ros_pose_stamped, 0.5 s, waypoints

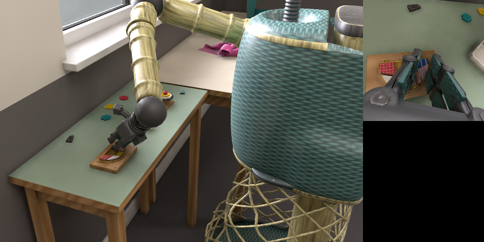R 507 260 52, 64 -27 -71, -39 -92 0, 20. Camera -25 1136 680, 30 -82 -48, -94 -35 2
pose: {position: {x: 0.5066, y: 0.2604, z: 0.0523}, orientation: {x: 0.907, y: -0.184, z: 0.370, w: 0.076}}
gripper: {position: 0.0205}

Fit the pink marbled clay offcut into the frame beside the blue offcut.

pose: {position: {x: 0.5061, y: 0.2597, z: 0.0521}, orientation: {x: 0.907, y: -0.185, z: 0.370, w: 0.076}}
gripper: {position: 0.0355}
